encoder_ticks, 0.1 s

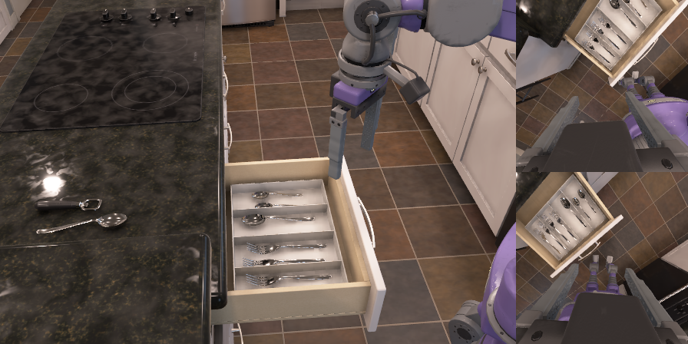R joints -29 10 72 -3 85 29, 411 46 439, 0 0 -100, 0 -100 0, 80. L joints 31 -14 74 3 85 -31, 281 342 436, 0 0 -100, 0 -100 0, 80. Torso joints 317. Camera -2 867 911, 51 -56 -66, -75 -66 -2
1718,2158,2871,2016,3015,2379,80,2403,1884,2891,2082,3017,1692,80,317

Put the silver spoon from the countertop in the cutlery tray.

1718,2159,2871,2016,3016,2380,80,2401,1923,2916,2082,3012,1700,40,317
